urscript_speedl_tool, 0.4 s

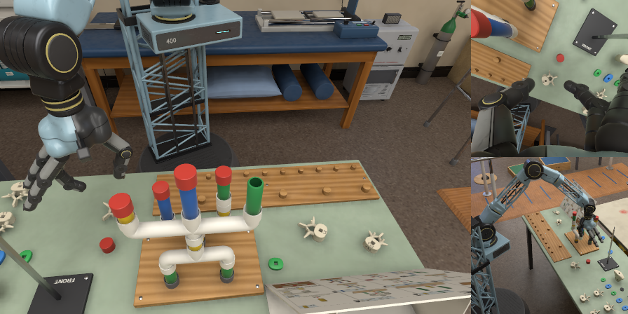R -282 454 413, 0 100 0, -88 0 -47, 56, tips 0 -40 176, 30 124 157, 0 39 178, -30 125 157. Base. Camera 1421, 2 69 73, 100 -2 0

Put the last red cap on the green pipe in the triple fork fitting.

speedl(in_tool([0.009, 0.086, 0.197, -0.02, 0.00, 0.70]), a=5)
rq_move(161)
set_thumb([0.000, 0.000, 0.000])
set_index([0.000, 0.000, 0.000])
set_middle([0.000, 0.000, 0.000])
set_ring([0.000, 0.000, 0.000])
set_base([0.000, 0.000, 0.000])
